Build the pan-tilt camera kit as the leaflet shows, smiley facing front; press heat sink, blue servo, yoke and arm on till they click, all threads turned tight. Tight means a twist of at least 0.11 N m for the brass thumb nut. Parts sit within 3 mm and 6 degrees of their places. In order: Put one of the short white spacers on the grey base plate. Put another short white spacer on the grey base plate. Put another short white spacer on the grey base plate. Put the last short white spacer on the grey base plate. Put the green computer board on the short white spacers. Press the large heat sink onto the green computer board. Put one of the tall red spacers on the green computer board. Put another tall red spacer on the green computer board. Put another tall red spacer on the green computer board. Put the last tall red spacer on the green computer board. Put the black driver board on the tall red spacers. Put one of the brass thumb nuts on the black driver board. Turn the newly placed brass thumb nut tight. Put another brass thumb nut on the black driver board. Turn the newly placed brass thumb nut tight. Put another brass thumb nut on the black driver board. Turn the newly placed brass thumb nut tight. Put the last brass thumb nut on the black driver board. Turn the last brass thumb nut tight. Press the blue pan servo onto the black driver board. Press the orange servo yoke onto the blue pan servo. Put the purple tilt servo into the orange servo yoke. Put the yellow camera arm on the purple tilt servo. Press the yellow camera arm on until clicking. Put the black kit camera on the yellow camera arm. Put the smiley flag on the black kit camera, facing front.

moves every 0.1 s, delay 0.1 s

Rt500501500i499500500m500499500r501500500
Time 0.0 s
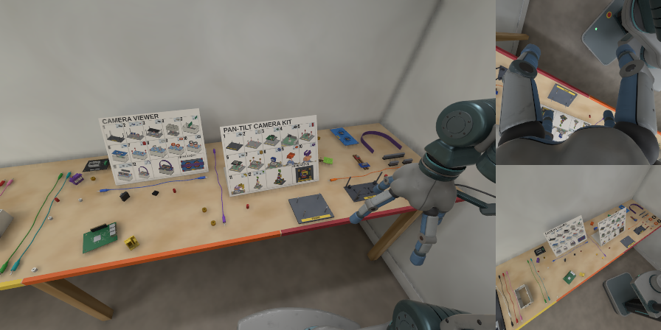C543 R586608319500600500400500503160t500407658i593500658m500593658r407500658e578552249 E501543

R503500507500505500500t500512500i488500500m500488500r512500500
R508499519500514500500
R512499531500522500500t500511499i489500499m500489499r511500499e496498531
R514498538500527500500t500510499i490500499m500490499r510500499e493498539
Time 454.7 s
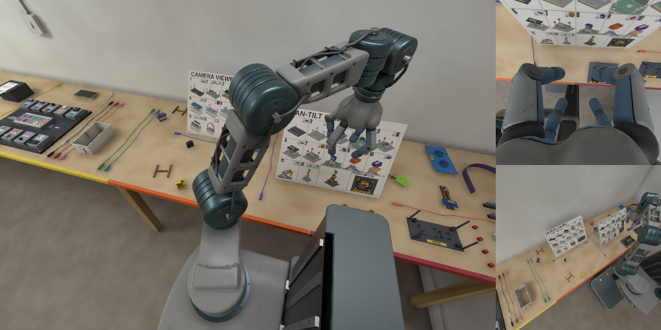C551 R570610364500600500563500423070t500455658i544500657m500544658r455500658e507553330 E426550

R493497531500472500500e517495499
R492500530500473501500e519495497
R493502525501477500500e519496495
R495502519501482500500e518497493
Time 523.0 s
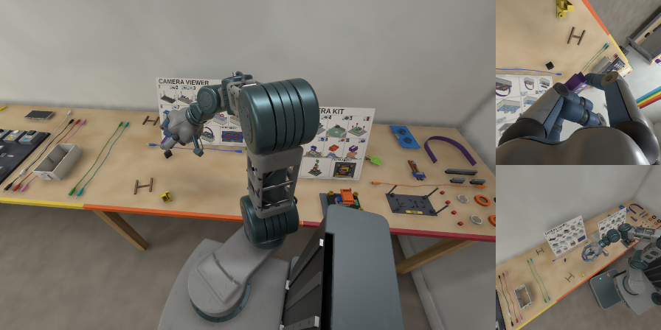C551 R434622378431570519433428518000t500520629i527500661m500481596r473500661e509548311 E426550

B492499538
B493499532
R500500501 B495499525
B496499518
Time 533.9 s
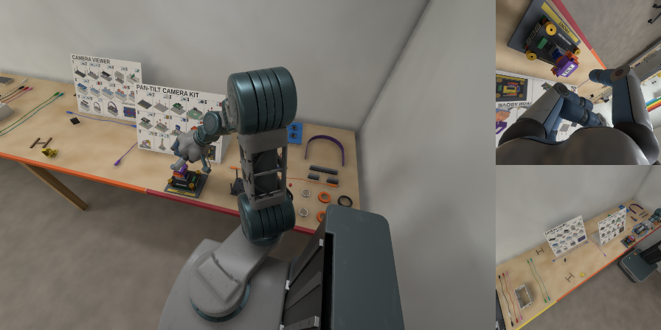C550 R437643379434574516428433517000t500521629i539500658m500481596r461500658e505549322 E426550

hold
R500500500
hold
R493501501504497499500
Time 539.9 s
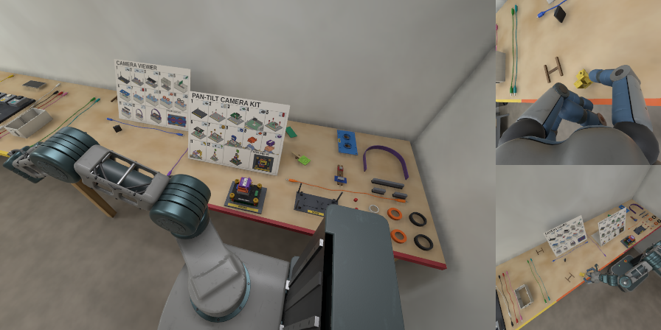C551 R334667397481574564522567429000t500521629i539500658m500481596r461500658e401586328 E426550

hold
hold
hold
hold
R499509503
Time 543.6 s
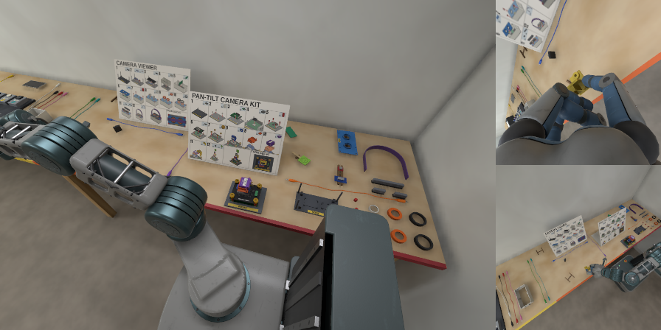C551 R344643398495581559456551426000t500521629i523500661m500481596r477500661e404578328 E426550

R535489492497527511500
R536495492497527510500
R537498492498528509500e518493501
R537500492498528509500e518496503
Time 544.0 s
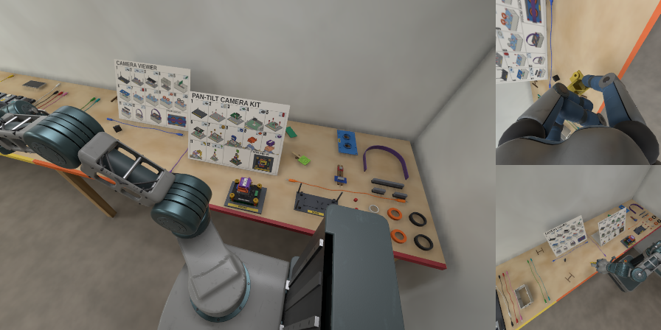C551 R360638394505584555421537452000t500521629i523500661m500481596r477500661e414571327 E426550

R537500492499528509500
R537500492500528509500
R536500491500528509500
R536500491501528508500
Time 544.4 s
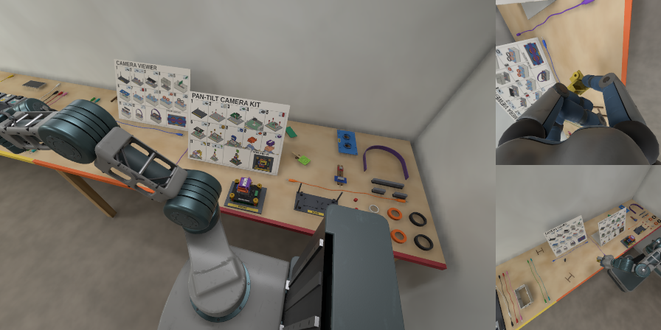C551 R375638391515585550404524488000t500521629i523500661m500481596r477500661e422568328 E426550

R537500492502528508500
R536500492502528508500
R537500491503528507500
R536500491503528507500e518498501
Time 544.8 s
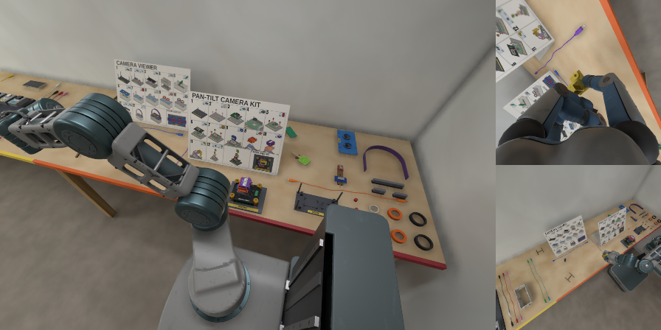C551 R391638387523586545405511528000t500521629i523500661m500481596r477500661e431565328 E426550

R536501491504529506500e517501501
R537500492505529506500
R536500492505528506500
R536500491506528505500
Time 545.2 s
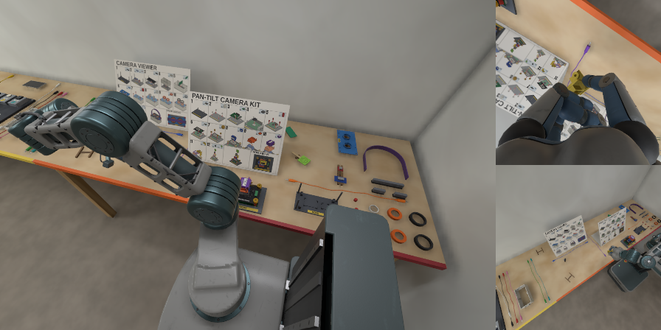C551 R407638383532586539423500564000t500521629i523500661m500481596r477500661e439564328 E426550

R537500492507528505500e516492500
R536500492507528504500e519490499
R536500491507528504500e517491500
R537500492508528504500e519493500
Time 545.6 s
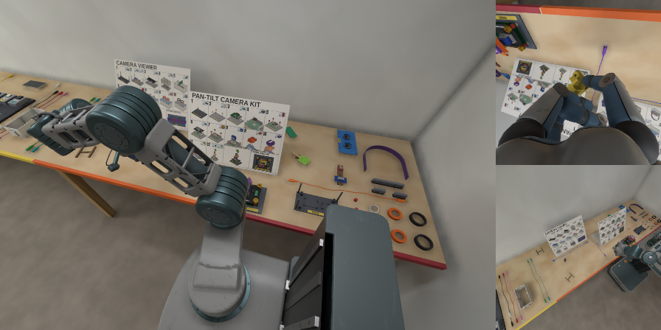C551 R422638379541585533455487588000t500521629i523500661m500481596r477500661e447561328 E426550

R537500492509528503500e517494500
R536500492510527503500e518494499
R535500491510527502500e516494499
R536500491510527502500
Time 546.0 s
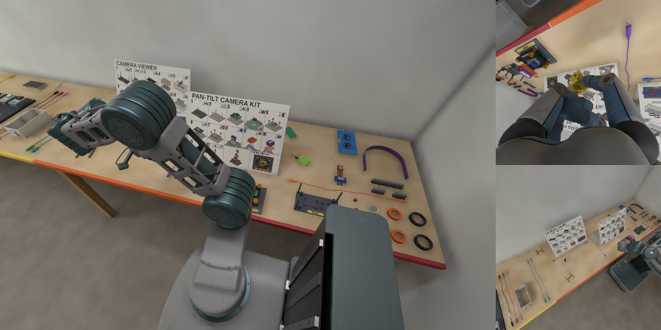C551 R436638376548583528489475596000t500521629i523500661m500481596r477500661e453559327 E426550

R537500492511527501500
R537500492512527501500
R536500491513527500500
R536500491513527500500e516496499
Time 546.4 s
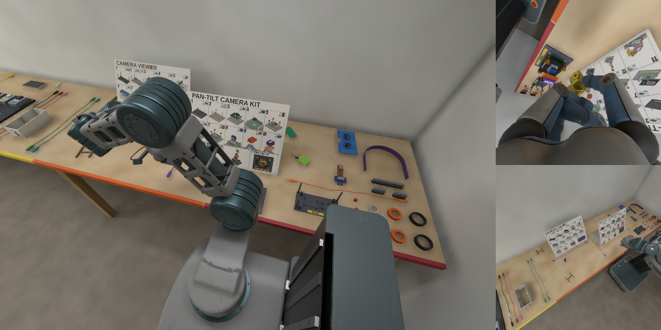C551 R451638372555581521526459588000t500521629i523500661m500481596r477500661e460557327 E426550

R536500492513526500500e518493499
R537500492513526499500e518493499
R537500492514525498500e516498498
R536500492515525498500
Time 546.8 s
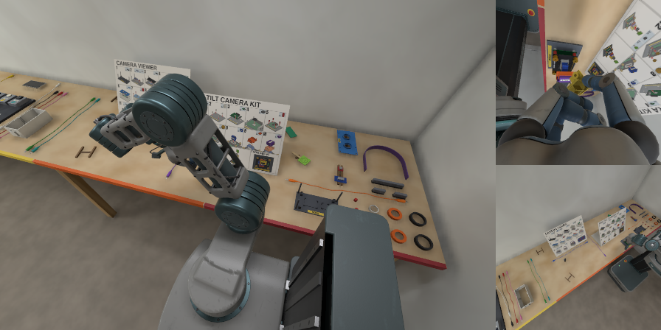C551 R469638368563577513558443558000t500521629i523500661m500481596r477500661e469555326 E426550

R536500491516525498500
R536501491516525497500
R536502492516524496500
R536503492516524496500
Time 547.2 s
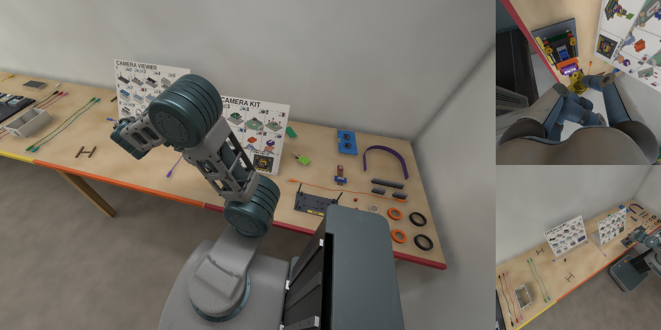C551 R482638364568573507569433525000t500521629i523500661m500481596r477500661e474555325 E426550

R534508492516523496500
R530513493516522495500
R519518495515519495500
R508520498512515496500
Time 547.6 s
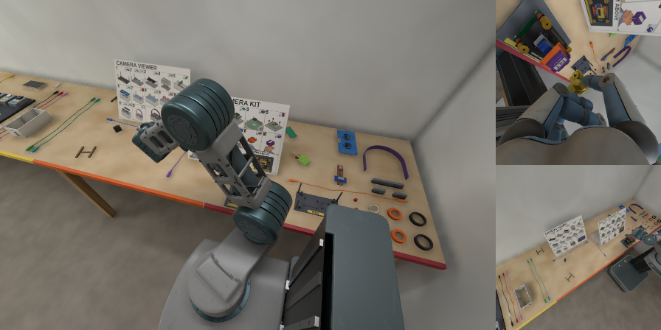C550 R497641361574567499567427485000t500521629i523500661m500481596r477500661e478557325 E426550

R501514500507508498500
hold
hold
R500499500500500501500
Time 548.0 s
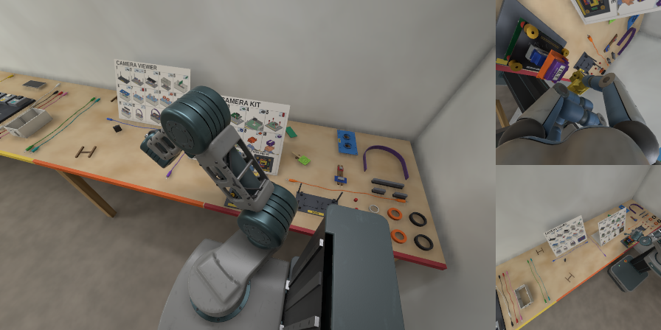C551 R499647360576565496560427468000t500521629i523500661m500481596r477500661e476561326 E426550

R500500500
hold
hold
hold
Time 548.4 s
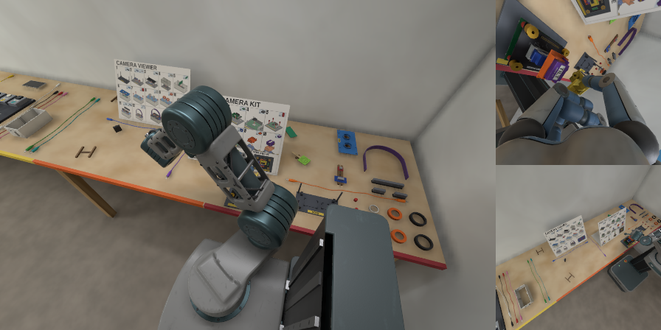C551 R499647360576565496561428468000t500521629i523500661m500481596r477500661e477561326 E426550

R498506500
R497512501
R497514501499499500500
R499512501
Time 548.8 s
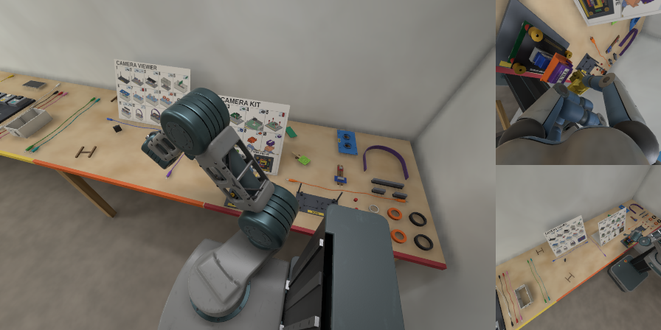C551 R498651361576565496561427468000t500521629i523500661m500481596r477500661e475563327 E426550

R500507500
hold
hold
hold
hold
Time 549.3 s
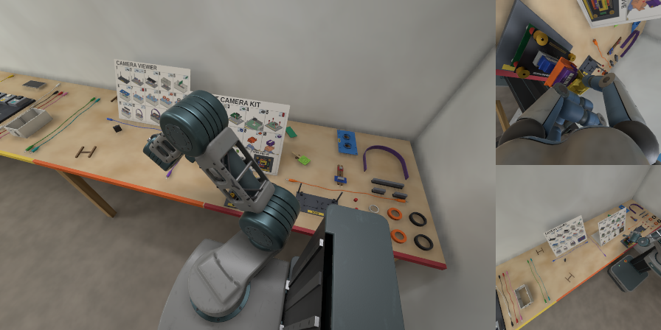C551 R498653361576565496561427469000t500521629i523500661m500481596r477500661e475564327 E426550

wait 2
R499500500
R498501500500500499500
R497501501
R497500501
R496500501
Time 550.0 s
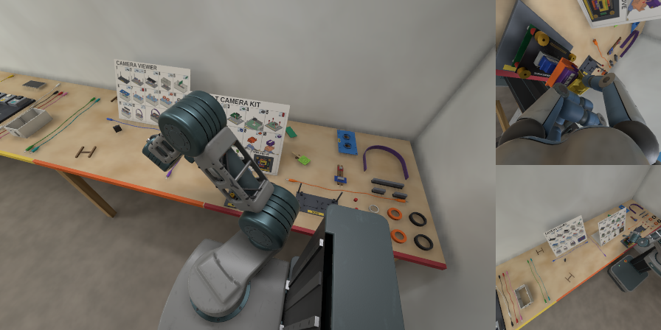C551 R497653361576564496560427469000t500521629i523500661m500481596r477500661e474565328 E426550

R496500501
R495500501
R495500501
hold
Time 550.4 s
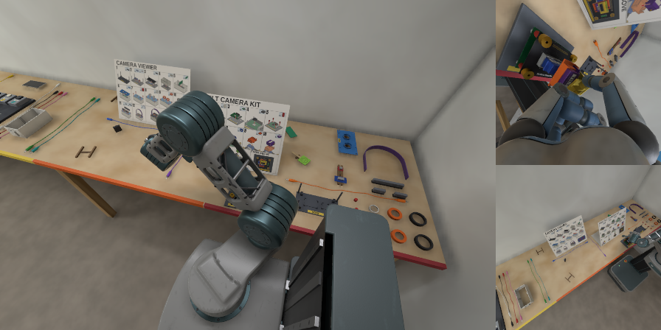C551 R496653361576565496561427469000t500521629i523500661m500481596r477500661e473565328 E426550

R499500501
hold
hold
R499499500
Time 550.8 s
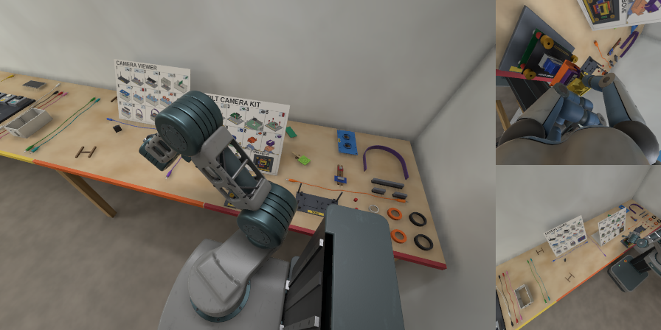C551 R495653362576565496560427469000t500521629i523500661m500481596r477500661e472565329 E426550

hold
hold
hold
hold
hold
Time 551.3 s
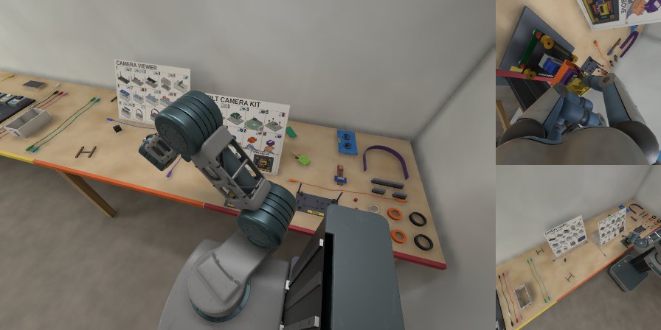C551 R495653362576565496560427469000t500521629i523500661m500481596r477500661e472565329 E426550

hold
R501500499503500502500
R501499498506499504500
R502498496507499506500
R501498496507499506500
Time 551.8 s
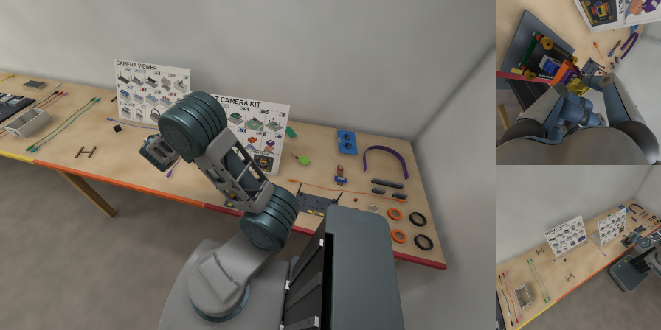C550 R495653361573568501564432464000t500521629i523500661m500481596r477500661e476563325 E426550

hold
R500500499502500501500
hold
hold
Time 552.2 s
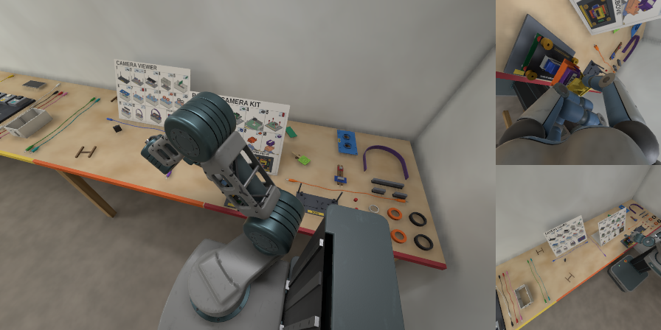C551 R495653360571570505566435462000t500521629i523500661m500481596r477500661e479562322 E426550

hold
Ri511500501r489500501
Ri508500499r492500499
Ri508500499r492500499
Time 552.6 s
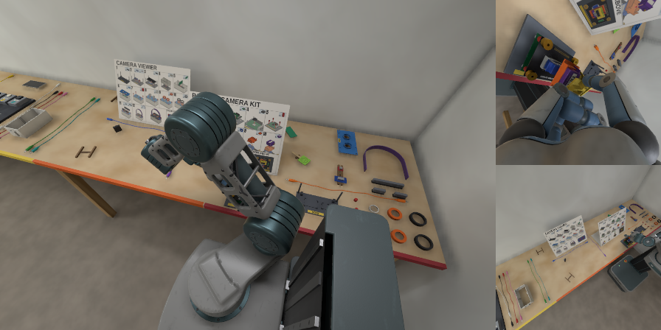C551 R495653360571570505566435462000t500521629i528500661m500481596r472500661e479562322 E426550

Ri508500499r492500499
Ri509500499r491500499
Ri509500499r491500499
Ri510500499r490500499
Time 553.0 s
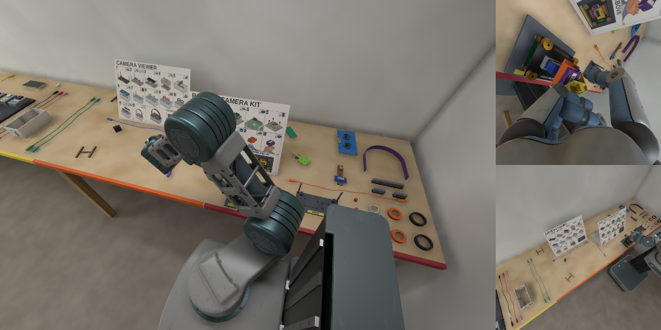C551 R495653360571570505566436462000t500521629i536500660m500481596r464500660e479562322 E426550

Ri510500499r489500499
Ri511500499r489500499
Ri509500499r492500499
hold
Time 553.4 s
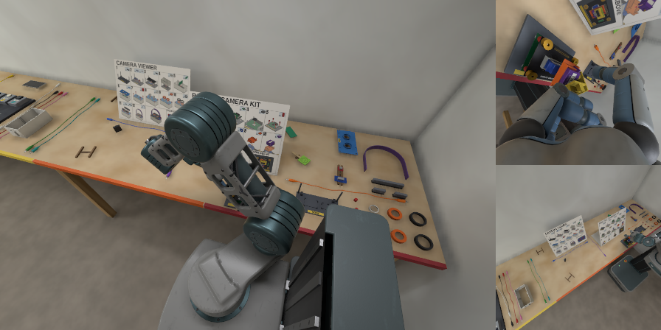C551 R495653360571570505566435462000t500521629i549500658m500481596r450500658e479562322 E426550

Rr498500499
Ri501500499
R497496500
R493489500
R490480499
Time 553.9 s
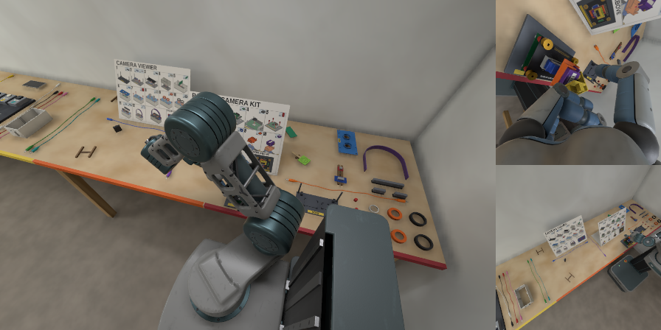C551 R495652360571570505566436462000t500521629i552500658m500481596r449500657e479561322 E426550

R490471499
R491466499
R493467500e498484504
R496477500e498485505
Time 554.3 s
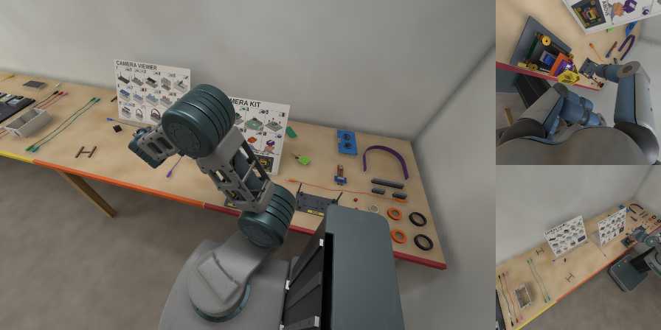C551 R491639360570571505567436462000t500521629i552500657m500481596r448500657e479555322 E426550

R498489500e497494503
hold
hold
hold
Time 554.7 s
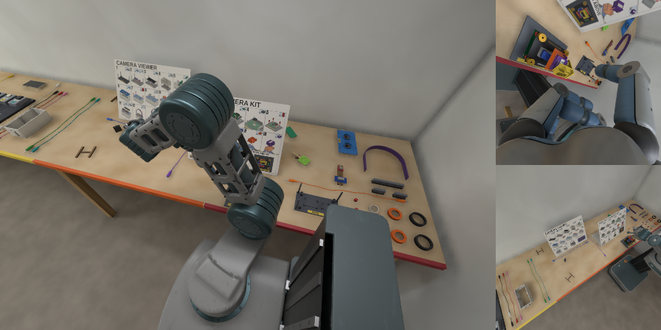C551 R490635360571570505566436462000t500521629i552500657m500481596r448500657e479554322 E426550

R493500501493490501500t500494506i483500500m500508530r517500500
R488500502487481502500t500461524i488500500m500558561r512500500
R485501503484476503500t500447526
R485501503484476503500
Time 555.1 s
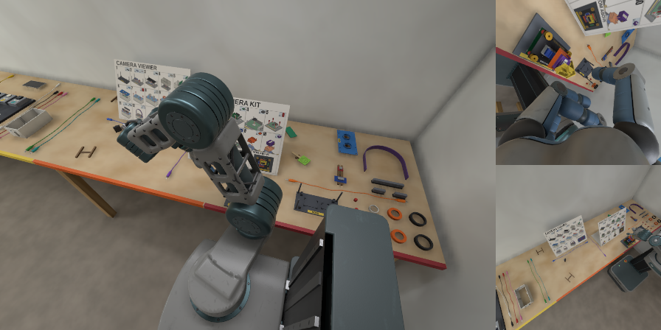C551 R487635361568572508573434482000t500495648i541500657m500487617r460500658e480552322 E426550

R485501502485476502500t500475505
R485501502485476502500t500488502
R485501503486475501500
R485501503486475501500
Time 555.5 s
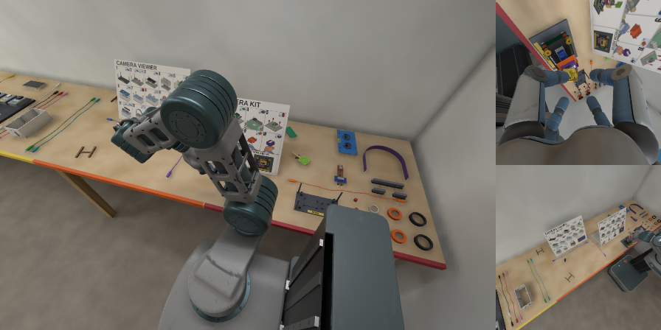C551 R480636362562577515573436523057t500462657i540500657m500538657r460500657e482551320 E426550

R485501503487475501500
R485501503487475500500
R486501502488474499500
R485501502488474499500
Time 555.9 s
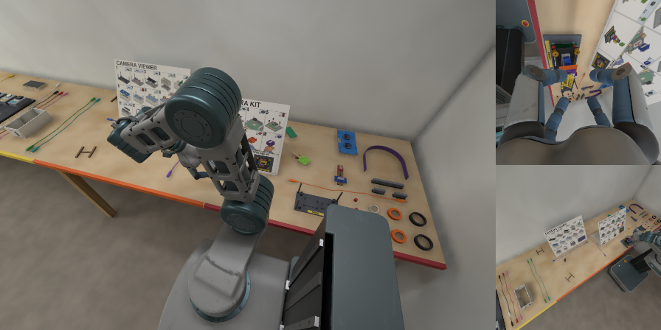C551 R474636363556580521561443556059t500461657i540500657m500539657r460500657e483550319 E426550

R485501502489474499500
R485501503489474498500
R485501503490474498500
R485501503490474498500
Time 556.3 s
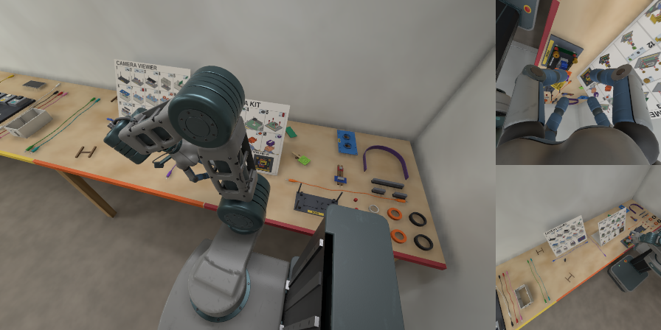C551 R467637365548583528528456585059t500461657i540500657m500539657r460500657e485549319 E426550

R485501503491473497500
R485501503491473496500
R485501503492473496500
R485501503493473496500
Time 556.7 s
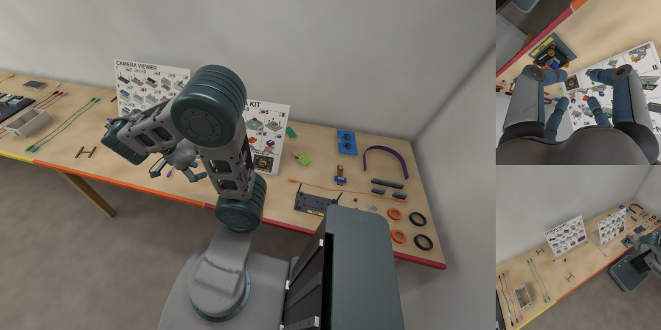C551 R461637366540585534490467594059t500461657i540500657m500539657r460500657e486548318 E426550

R486501502493473495500
R485501502494473495500
R485501503494473495500
R485501503495472494500
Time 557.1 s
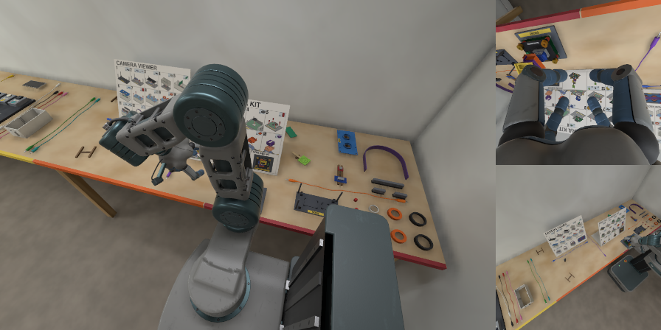C551 R454638368531586540452478585059t500461657i540500657m500539657r460500657e487548318 E426550

R485501503496472494500
R485501502496472494500
R486501502497473493500
R486501503498473492500
